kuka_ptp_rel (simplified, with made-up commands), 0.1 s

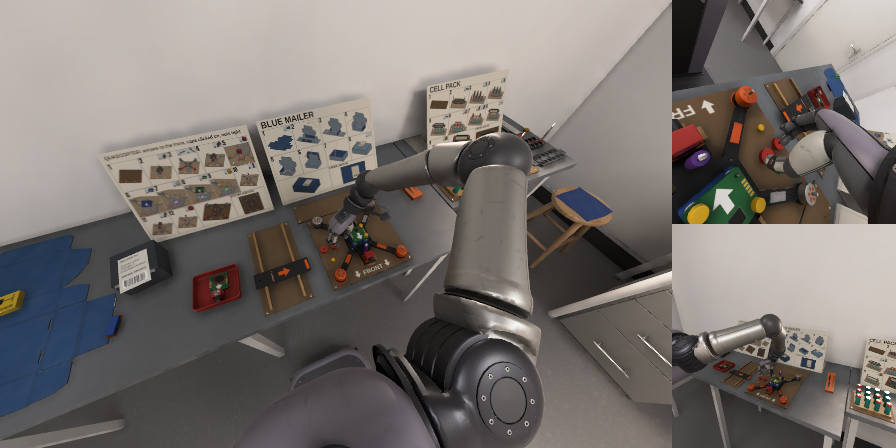R joints 115 43 25 91 -15 -48 -111, 445 -177 66, 0 -1 -100, -22 98 -1, 24, tips 12 21 104, 20 58 105, 6 57 105, -8 34 55. Torso joints 813. Base. Head -22 55. Camera 118 -30 665, 53 -21 -82, -38 -93 0

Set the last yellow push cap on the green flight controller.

PTP_REL {A1 -1.53, A2 -2.18, A3 1.02, A4 -0.74, A5 -1.41, A6 -1.97, A7 -3.01}
GRIP(24.0)
